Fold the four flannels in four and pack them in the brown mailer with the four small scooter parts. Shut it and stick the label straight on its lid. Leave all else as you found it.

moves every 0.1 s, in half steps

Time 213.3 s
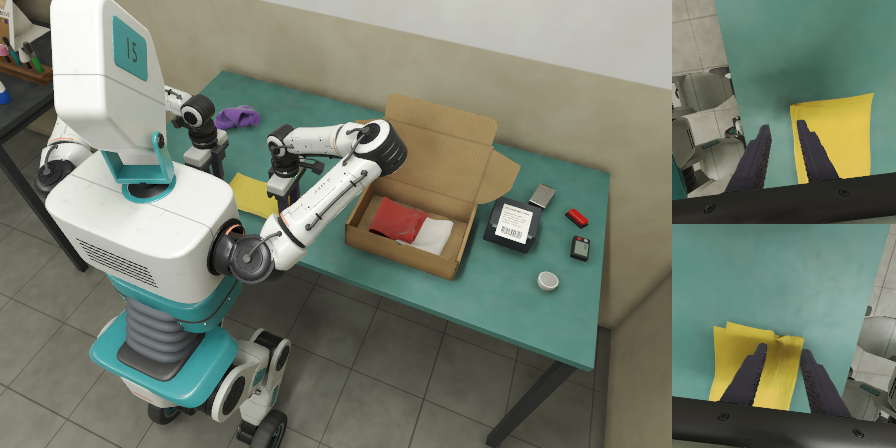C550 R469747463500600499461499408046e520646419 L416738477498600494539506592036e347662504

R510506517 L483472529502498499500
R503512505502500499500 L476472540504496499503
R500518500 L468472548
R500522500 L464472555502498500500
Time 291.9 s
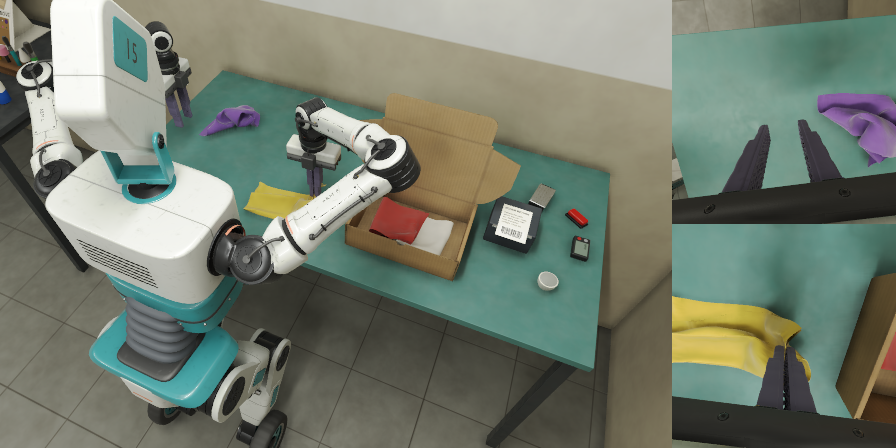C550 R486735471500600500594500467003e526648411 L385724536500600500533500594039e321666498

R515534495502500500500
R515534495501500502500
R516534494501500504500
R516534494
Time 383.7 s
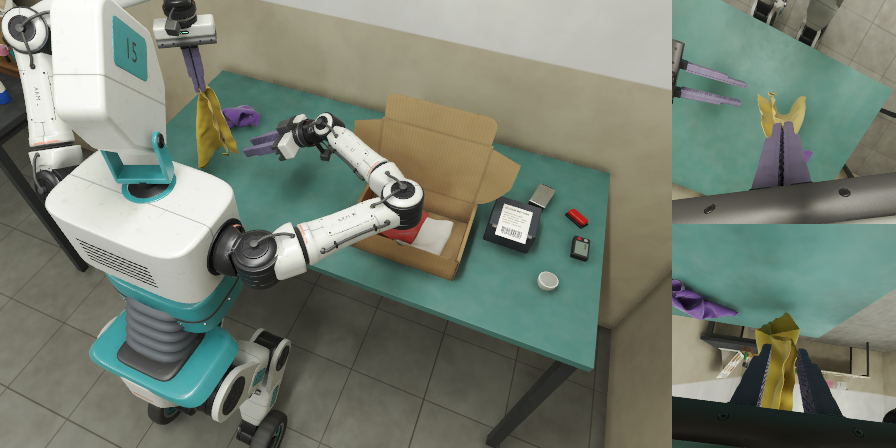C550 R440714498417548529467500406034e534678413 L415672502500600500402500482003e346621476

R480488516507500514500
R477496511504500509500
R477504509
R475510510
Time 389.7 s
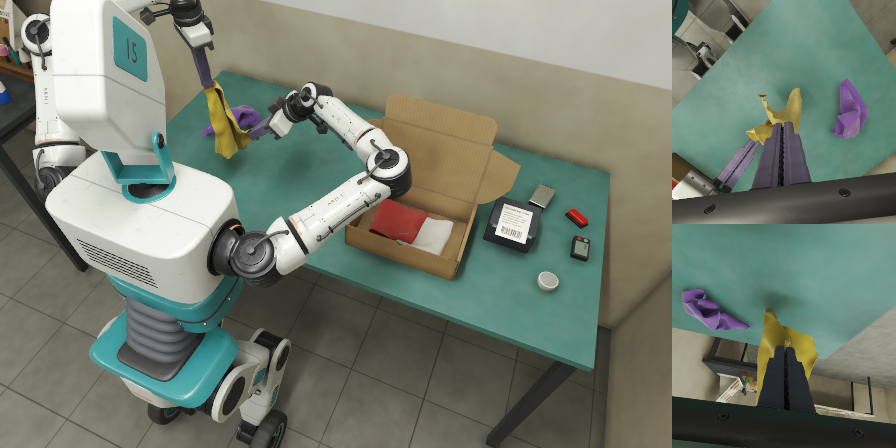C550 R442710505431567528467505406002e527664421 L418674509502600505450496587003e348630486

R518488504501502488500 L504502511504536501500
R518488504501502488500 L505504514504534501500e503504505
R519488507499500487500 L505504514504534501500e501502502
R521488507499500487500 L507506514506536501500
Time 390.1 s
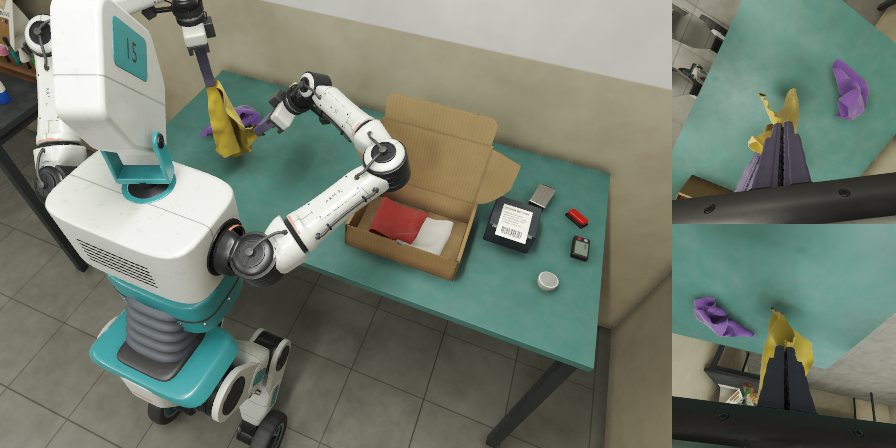C550 R446707506438573528467508406002e525659421 L419675512503600507475494597003e348631487

R521486507499502487500 L507506514506536499500
R521486507499502487500 L507506514504536499500
R521486507499502487500 L506506516504536501500
R521486507498502489500 L508506516504534501500
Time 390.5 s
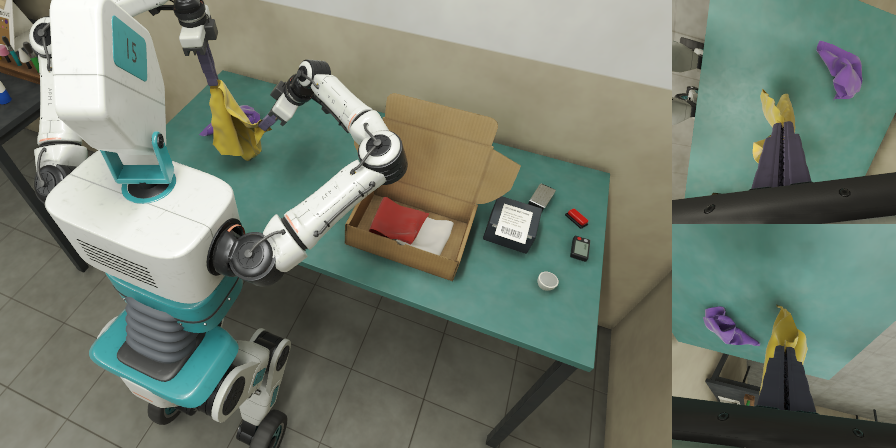C550 R451704507446579528466510407002e523655422 L421676515505599510502490600003e349634489

R521486507498500489500 L509506514506534501500
R521486507499500487500 L509506514506536499500e501506504
R521484507499502487500 L506508516504536499500e499506506
R522486509499502487500 L506508516504536501500
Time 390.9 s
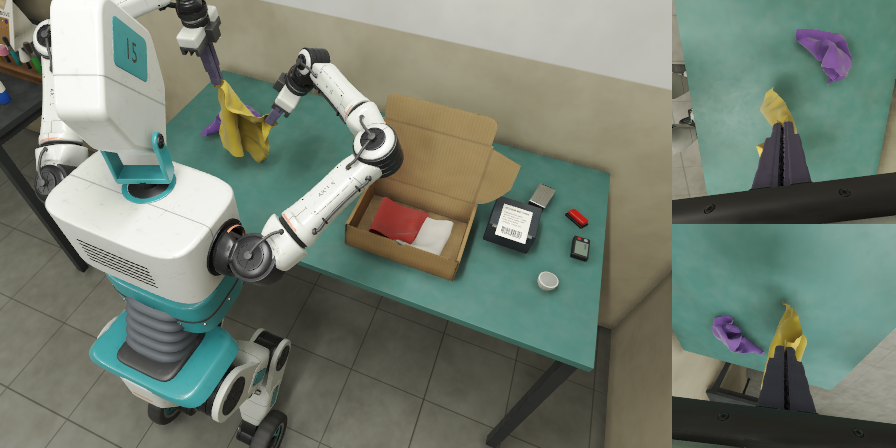C550 R455701509453584528466512407002e520651423 L422678519508599511529487595003e349636491

R520486509501500488500 L508508516504536501500
R520488509499502487500 L508508516504536501500
R520486509499502487500 L509506514504534499500
R519486509499502487500 L509506514506534499500
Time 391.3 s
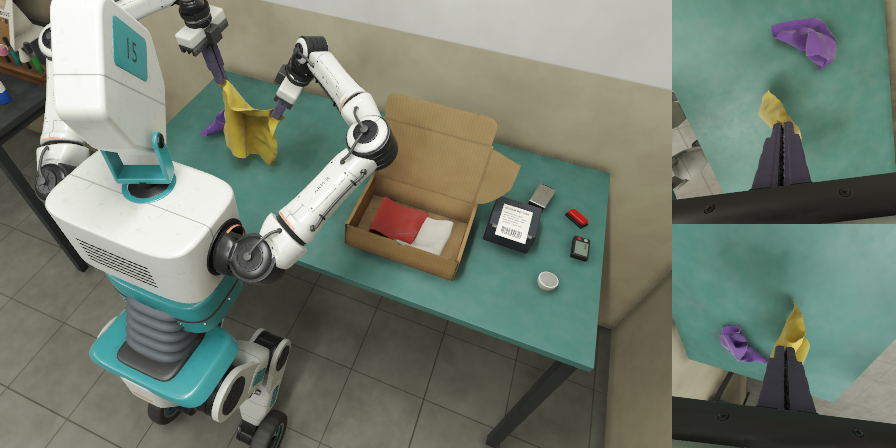C550 R460698511461588528467514407002e517647424 L424679522511599512553484584003e350638493

R519490507499502487500 L507506512506534501500
R511494505 L504504507502520500500
L501502502500506500500
hold
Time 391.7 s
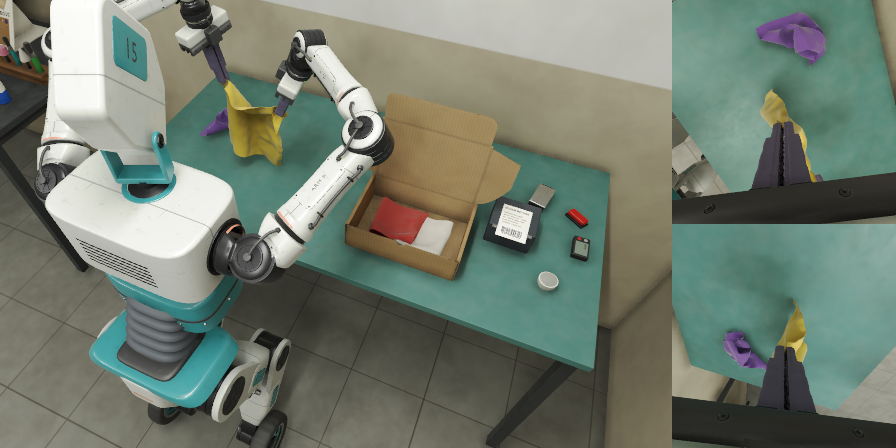C550 R462697512465590527467515407002e515645425 L425680524512599512563483576003e350640494

hold
hold
R507496504501500496500 L502502507504516501500e499498498
R515492508500500492500 L505506512508530502500
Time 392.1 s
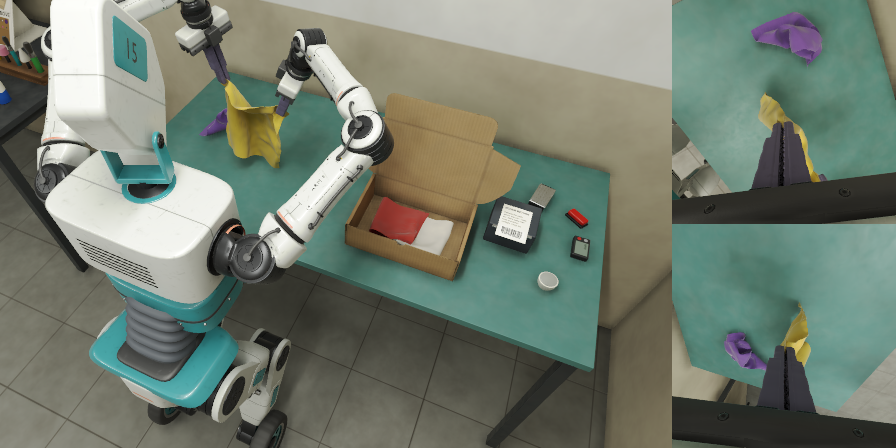C550 R463696512467590528467516407002e515645425 L425680524512598513569482570003e350640494

R517488508498502489500 L507508514508536502500
R516488510499504487500 L507508514508536502500
R516490510501504488500 L506506516508534502500
R517490508501502488500 L507506514510534502500
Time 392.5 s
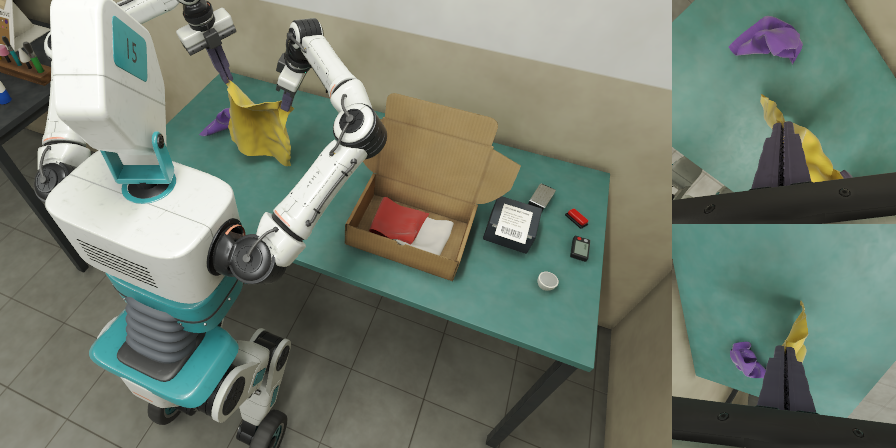C550 R466694514475593528467519408002e511642427 L427682528514598515585480549003e350642495

R517490508500502490500 L507508514510536502500
R516490510498502489500 L507508514508536502500e495504503
R516490510499502487500 L507506514508534502500
R515490508501502488500 L507506514508534502500
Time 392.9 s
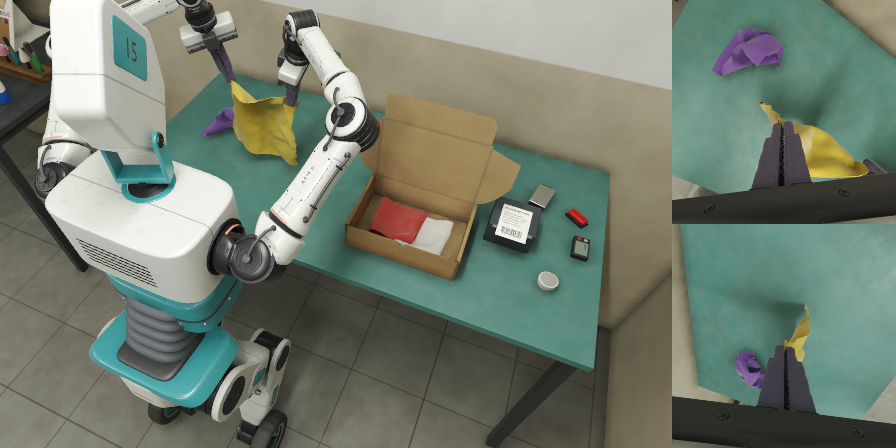C550 R470691516484595527467521408002e508640428 L429683531517597517595479523003e350643496

R515490508500502490500 L507508512508536502500
R516492510498502489500 L507508512508536500500
R516492510498502489500 L507506514510534500500
R514490510501502488500 L505508514510534502500
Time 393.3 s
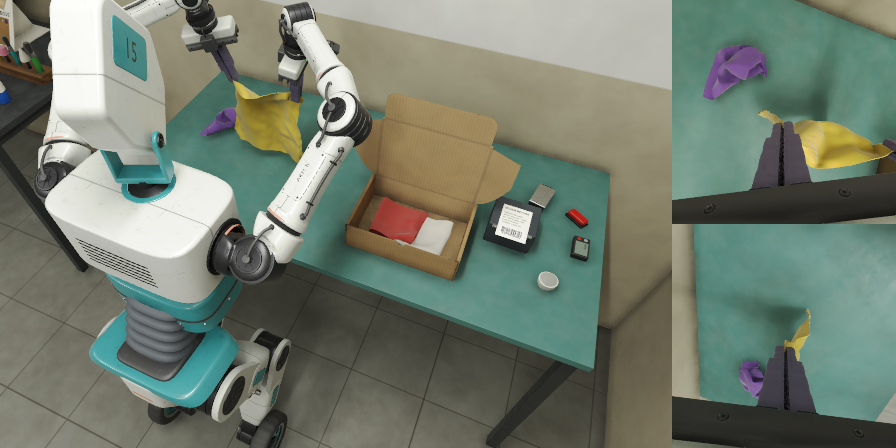C550 R473690518492596527467523408002e504638430 L430685534521596519598480496003e349646498

R514490510501502488500 L507508512508536502500
R514492510500502490500 L507506512508536502500
R512492509500504490500 L507508512508534502500e500504502
R512492509500504490500 L508508510508532502500
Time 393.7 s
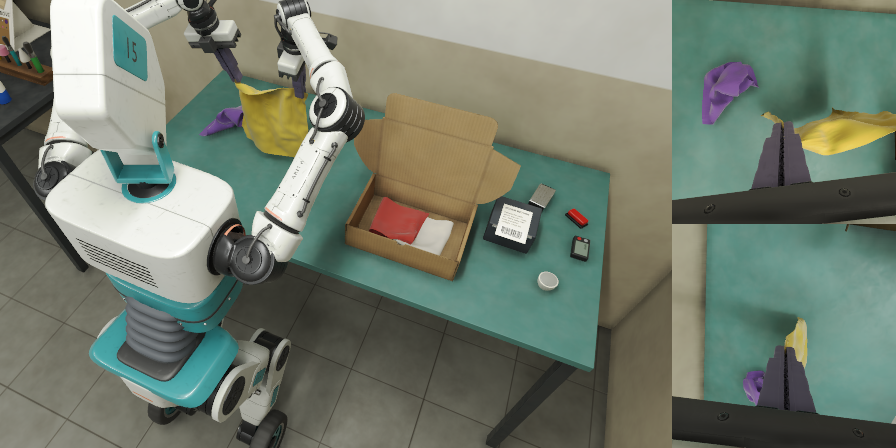C550 R476688520500596527467526409002e500637432 L432687536524595518593482469003e349648499

R507494506500502492500 L502504507506520501500
hold
hold
L500498500500500500500
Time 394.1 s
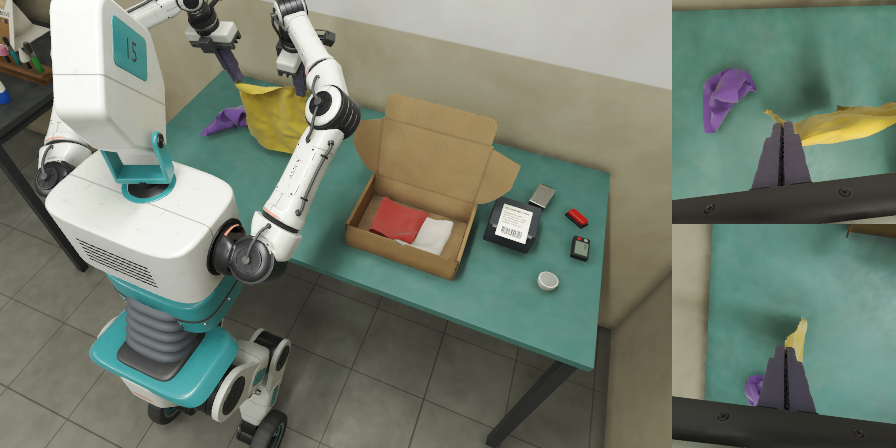C550 R477687521503596527468526409002e498636433 L432687537525595518591483463003e349649499

hold
hold
hold
hold
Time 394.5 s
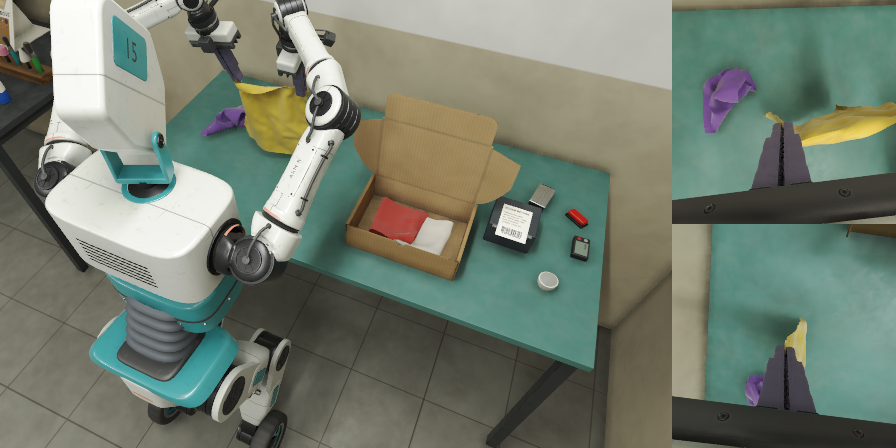C550 R476687521503596527468526409002e498636433 L432687537525595518591483463003e349649499

hold
hold
hold
hold
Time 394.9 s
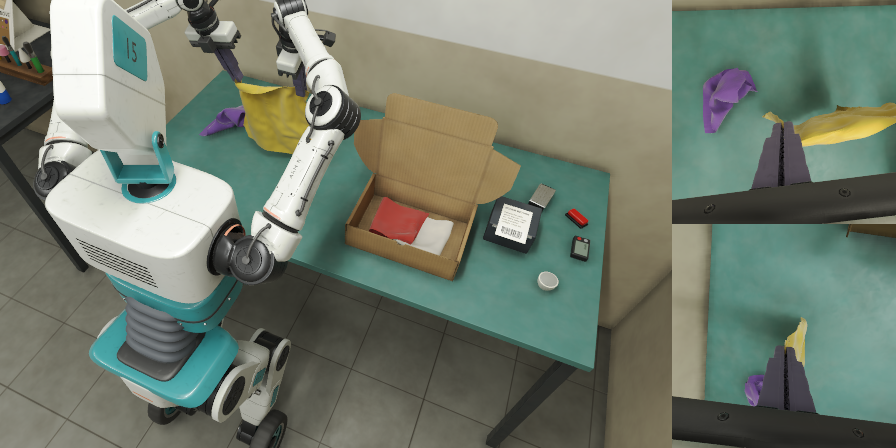C550 R476687521503596527468526409002e498636433 L432687537525595518591483463003e349649499

hold
hold
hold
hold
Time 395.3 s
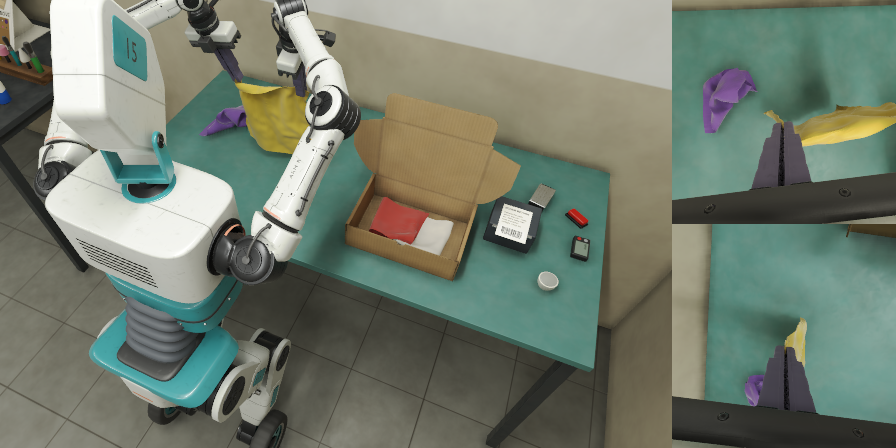C550 R476687521503596527468526409002e498636433 L432687537525595518591483463003e349649499

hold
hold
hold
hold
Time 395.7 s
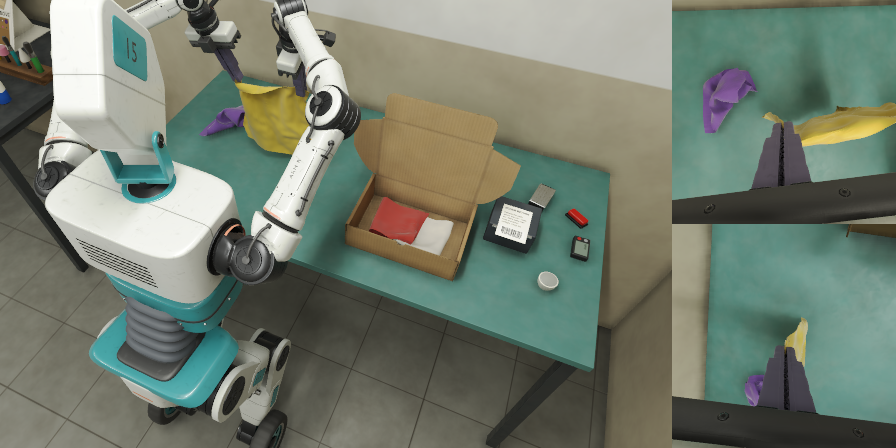C550 R476687521503596527468526409002e498636433 L432687537525595518591483463003e349649499

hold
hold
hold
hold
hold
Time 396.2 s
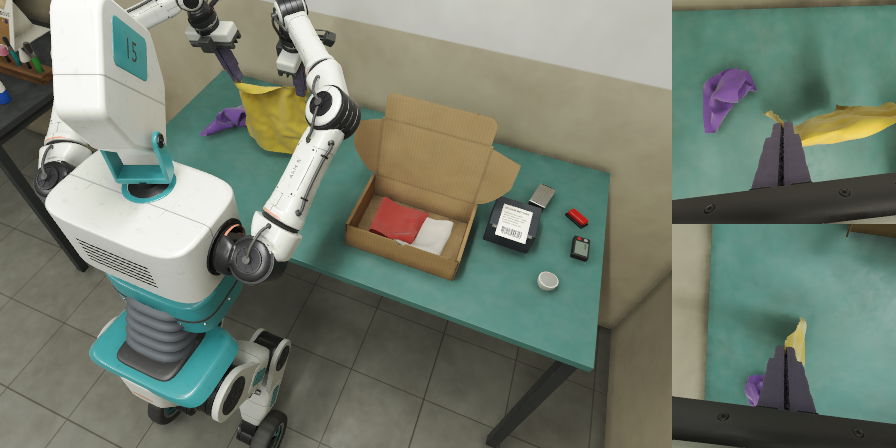C550 R476687521503596527468526409002e498636433 L432687537525595518591483463003e349649499

R505506497 L496506499
R507512496498500500500 L492512498
R506514493 L491514496498500501500
R502514490498500500500 L491514494
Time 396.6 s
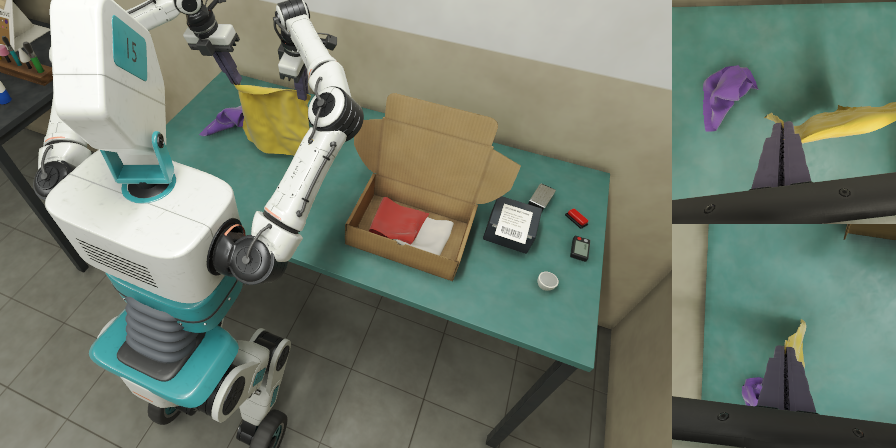C550 R478690520503597526468525409002e500637432 L430689536525595518592483463003e347650500

R503514488498500500500 L492514492
R501512486498500500500 L492512490498502501500
R498512483496500501500e502494492 L491512487
R496510481496500501500 L492512482496500501500
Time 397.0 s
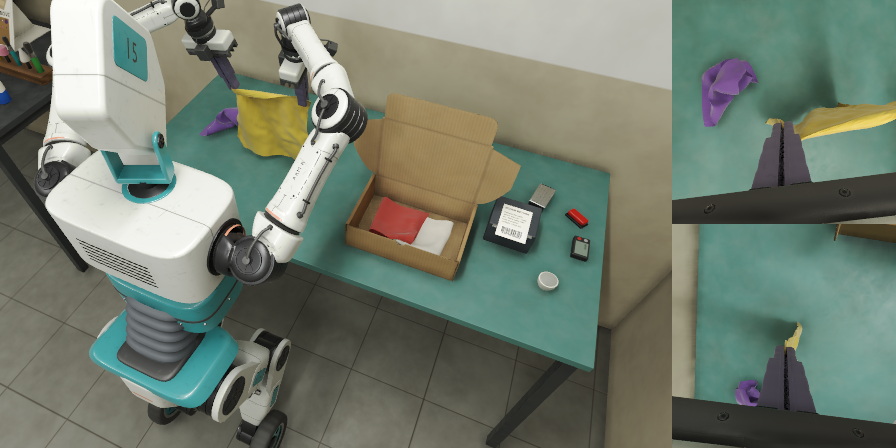C550 R478693516503597523468523408002e501637430 L429692534524596516591483463003e345651500

R491510475496500501500 L490510475496500501500
R490510471496500501500 L489510471495500503500
R490510465496500501500 L487510468495500503500
R488508462496500501500 L486510464496500501500e480500497
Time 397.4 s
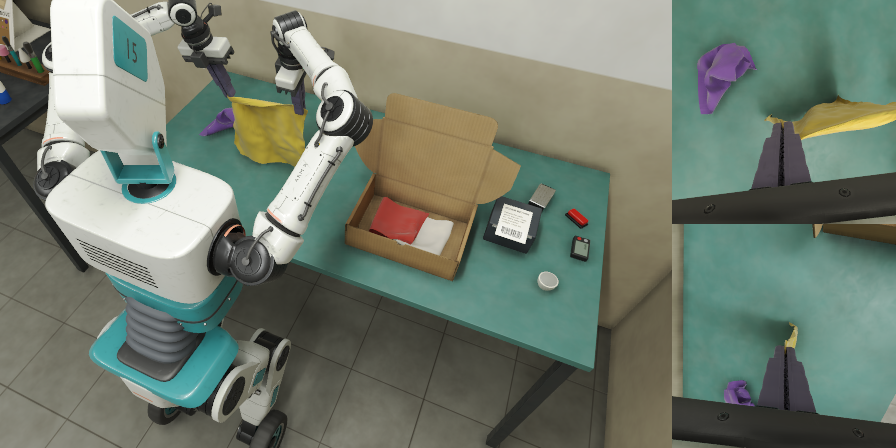C550 R475695509502598521467520408002e504635427 L426695527523597513592483464003e342652500

R487508460495500503500 L485510459496500501500e477498494
R487510460495500503500 L485510459495500503500e481498495
R487512460494500501500 L485512461493500502500
R486512462494500501500 L484512463493500502500
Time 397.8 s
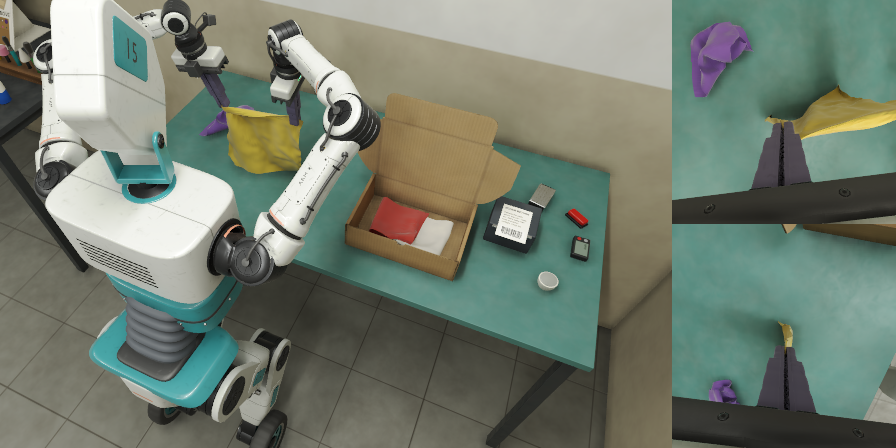C550 R472697501501599517467516407002e507634423 L423697518522597510592483465003e337652499

R486512464495500503500 L486512464495502503500
R488512464495500503500 L488512464495502503500
R488514464493500502500 L488514464493500502500
R488516464 L486516464493500502500
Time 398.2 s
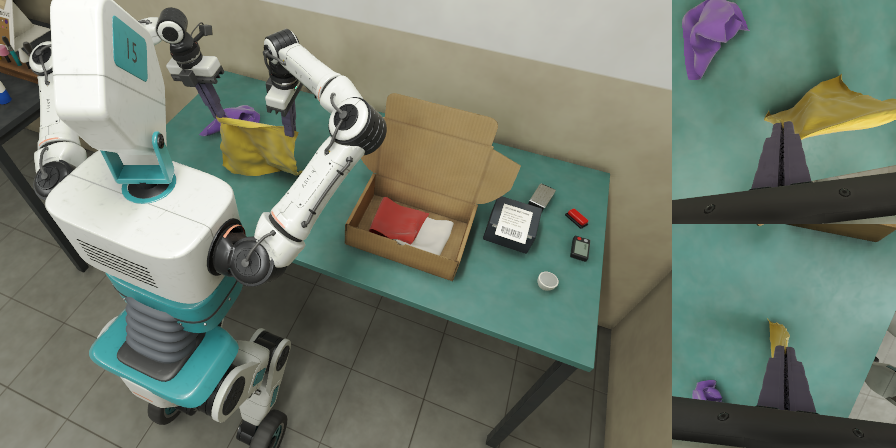C550 R469700493499599513467512406002e509634420 L420700510520598506592483465003e335654499

R488516464494500501500 L486516464496500501500
R488516462493500502500 L486516462496500501500e484502496
R488516464493500502500 L486516464493500502500e487498495
R488518464496500501500 L488516466493500502500
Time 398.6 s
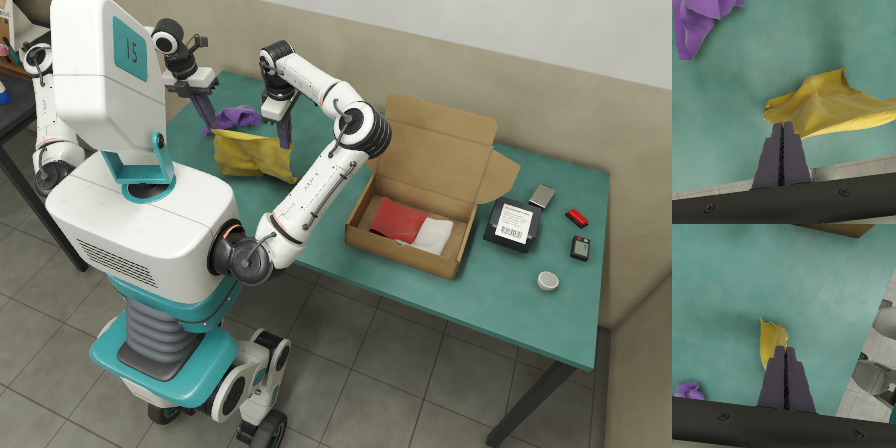C550 R467704485498600510467508406002e512634418 L417703502519598502592482466003e331654498

R488518464496500501500e505496487 L488518464493502502500
R488516464493500502500e505496489 L486518464495502503500
R488516466493500502500 L488518466495500503500
R488518466496500501500 L487518468495500503500
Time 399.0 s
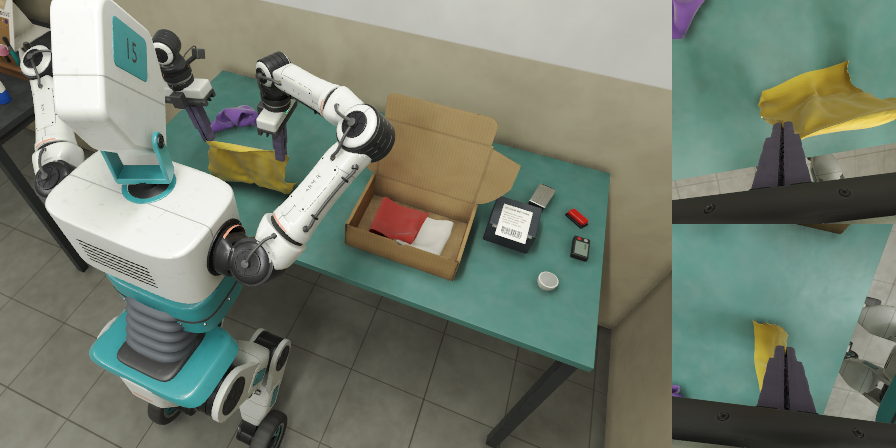C550 R464707477497600506467505406002e513634415 L415707495518598498593483467003e329656498

R489518467496500501500 L487518468495500503500
R489518467495500503500 L488518466496500501500
R489520467493500502500 L489518467496500501500
R489520469 L489520469495502503500
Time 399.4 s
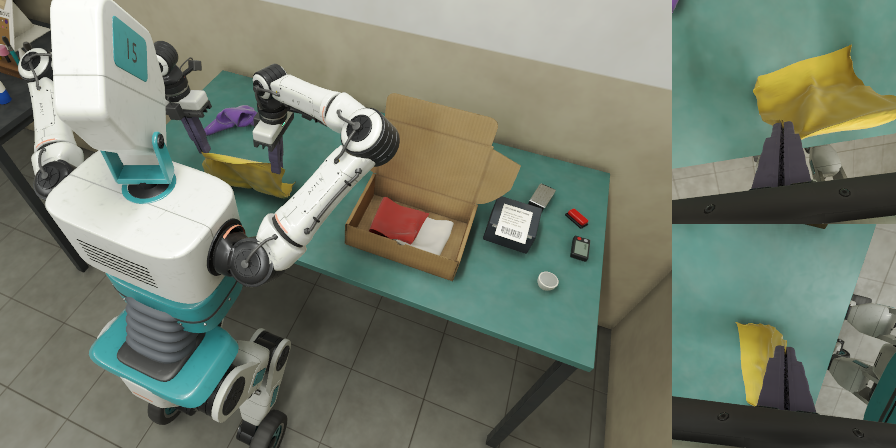C550 R462712470496600502467501406002e515635413 L412711488517598495593483467003e327657498

R489520469496500501500 L487520468495502503500
R489520469495500503500 L487520468496500501500
R489520469493500502500e503500495 L489520469496500501500e490500498
R489520469 L489520471495500503500
